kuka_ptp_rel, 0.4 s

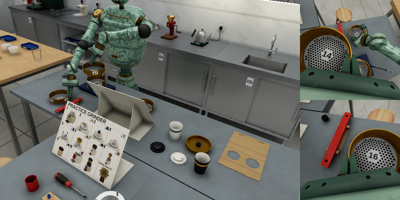R joints 51 1 -52 43 47 -47 -164, 642 -24 36, 53 31 -79, 50 -86 -1, 4. L joints 107 36 -110 115 83 -63 -102, 501 82 283, 45 -28 -85, -48 -88 3, 3. Torso joints 387. Base. Camera 1579 1250 939, -73 -44 -52, -55 84 5

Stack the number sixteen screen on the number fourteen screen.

R: PTP_REL {A1 -3.35, A2 7.00, A3 2.65, A4 19.66, A5 -3.44, A6 -15.38, A7 17.12}
R: GRIP(0.0)
L: PTP_REL {A1 -5.74, A2 -11.63, A3 0.05, A4 -0.21, A5 -7.88, A6 -1.99, A7 10.94}
L: GRIP(0.0)
